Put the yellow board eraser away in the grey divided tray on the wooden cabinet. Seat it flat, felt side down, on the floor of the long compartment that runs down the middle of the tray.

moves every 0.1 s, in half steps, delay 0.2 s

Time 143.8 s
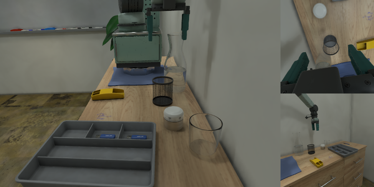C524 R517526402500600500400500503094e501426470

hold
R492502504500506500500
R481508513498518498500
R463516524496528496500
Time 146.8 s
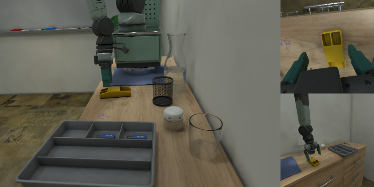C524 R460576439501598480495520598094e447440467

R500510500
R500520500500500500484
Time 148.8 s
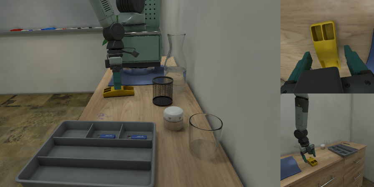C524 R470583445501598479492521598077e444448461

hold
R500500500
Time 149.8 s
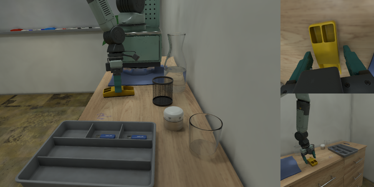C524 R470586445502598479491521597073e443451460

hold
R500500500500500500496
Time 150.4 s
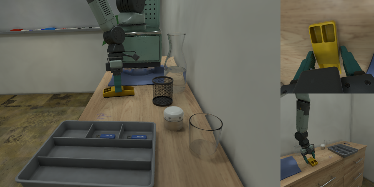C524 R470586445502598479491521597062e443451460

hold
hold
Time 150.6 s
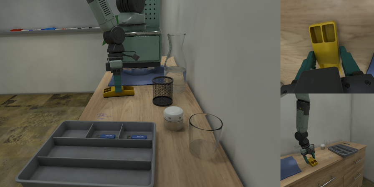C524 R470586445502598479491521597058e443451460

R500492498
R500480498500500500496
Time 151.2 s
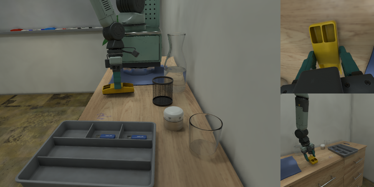C524 R470580443502598479492521597056e446446462

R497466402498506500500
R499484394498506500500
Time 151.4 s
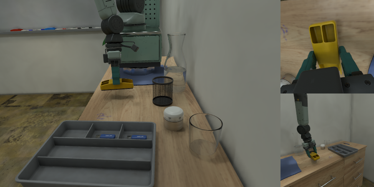C524 R470574437501598478494522597056e452439464

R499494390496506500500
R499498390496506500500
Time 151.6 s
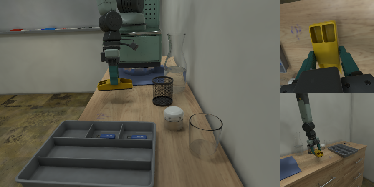C524 R469571426501598478496522597056e462435463

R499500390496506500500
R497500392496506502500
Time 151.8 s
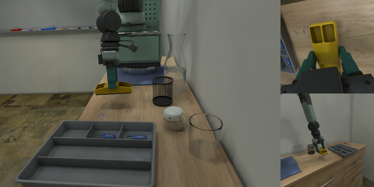C524 R469570414501597477498523597056e471437459

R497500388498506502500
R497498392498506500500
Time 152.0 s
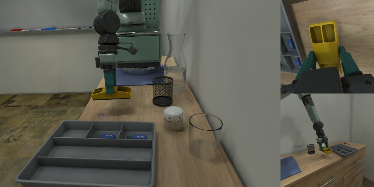C524 R469570403500597476500524597056e480440455

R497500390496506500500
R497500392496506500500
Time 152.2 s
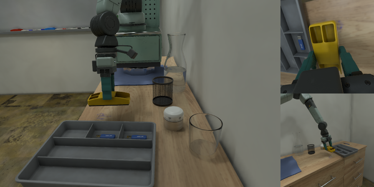C524 R468570392499597476502524597056e487446451

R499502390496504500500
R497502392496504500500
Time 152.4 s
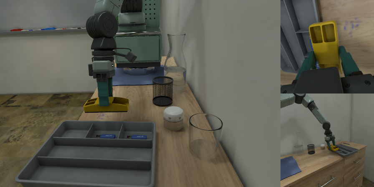C524 R468570380499597475504525597056e491452447

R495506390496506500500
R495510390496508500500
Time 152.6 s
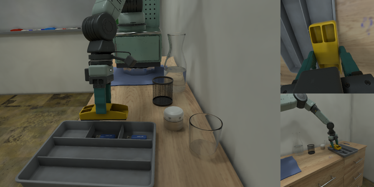C524 R467570369498597474505526596056e494460443

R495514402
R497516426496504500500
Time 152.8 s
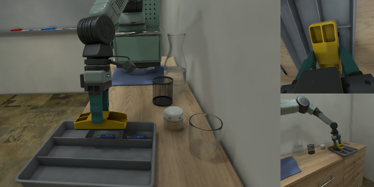C524 R467571358497596473508527596056e493470440

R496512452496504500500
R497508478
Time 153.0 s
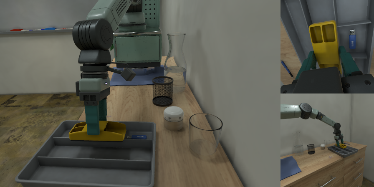C524 R467572348497596473509527596056e491482437

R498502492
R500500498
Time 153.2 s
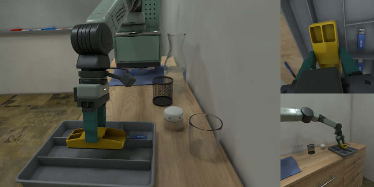C524 R466574344496596472510528595056e487491436

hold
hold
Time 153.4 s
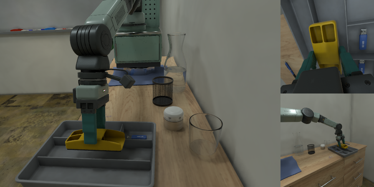C524 R466574344496596472511529595056e486492436

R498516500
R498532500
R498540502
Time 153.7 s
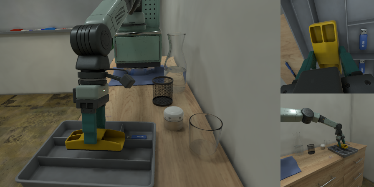C524 R466574344496596472511529595056e486492436

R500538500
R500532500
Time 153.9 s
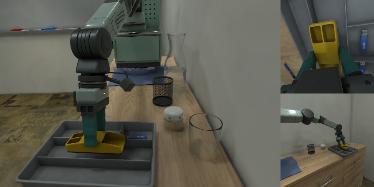C524 R466577344496596472511528595056e486495436

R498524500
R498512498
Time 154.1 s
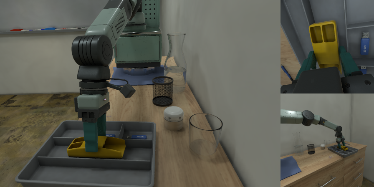C524 R466581344496596472511528595056e485498436

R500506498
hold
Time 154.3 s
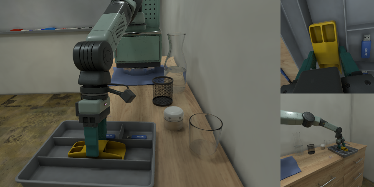C524 R466584344496596472511529595056e484500436

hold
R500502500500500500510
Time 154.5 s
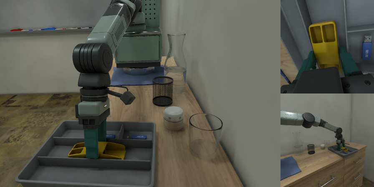C524 R466584344496596472511529595056e484502436

R500502500500500500504
hold
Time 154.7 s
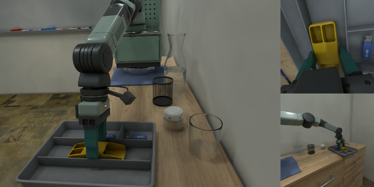C524 R466584344497596472511529595056e484502436

hold
R500500500
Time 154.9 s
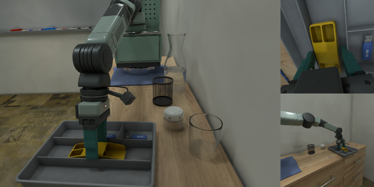C524 R466584344497596472511529595066e483502436

hold
R500498500
R500492502
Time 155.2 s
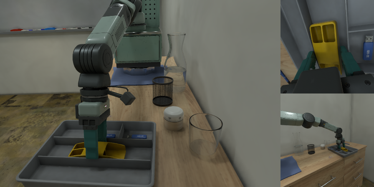C524 R466585344496596472511529595060e484502436

R500482504
R500468506
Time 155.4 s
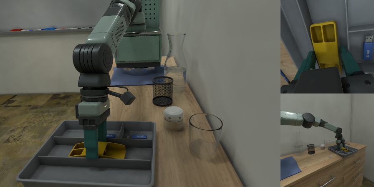C524 R466584344496596472511529595060e484502436

R501454512500500500507
R503436518
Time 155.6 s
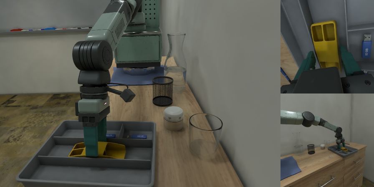C524 R466582344496596471511529595060e485499436

R503426522502500500521
R503422522
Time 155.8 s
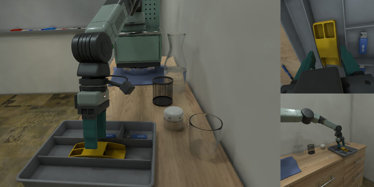C524 R466577346497596471511529595064e487493436

R501426522500500500514
R503444518
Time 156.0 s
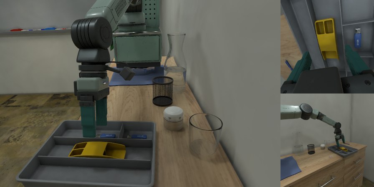C524 R466569348497596472511528595081e489484437

R501462512
R500484506
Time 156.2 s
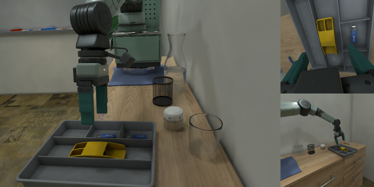C524 R467561350497596471511529595094e491475438

hold
R500500500
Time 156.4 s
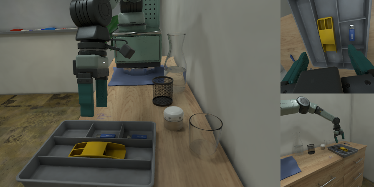C524 R467558351497596471511529595094e492471440

hold
hold
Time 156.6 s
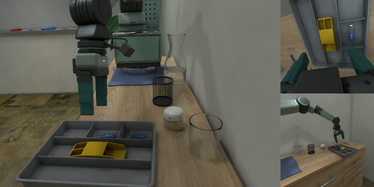C524 R467558351497596471511529595094e492470440

hold
hold
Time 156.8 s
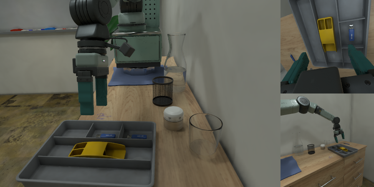C524 R467558351497596471511529595094e492470440

hold
hold
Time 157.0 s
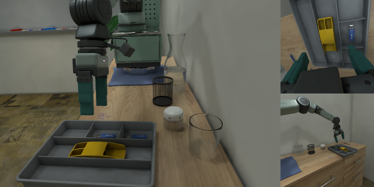C524 R467558351497596471511529595094e492470440

hold
hold
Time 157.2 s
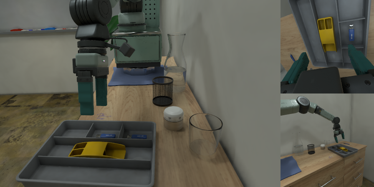C524 R467558351497596472511529595094e492470440

hold
hold
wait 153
done
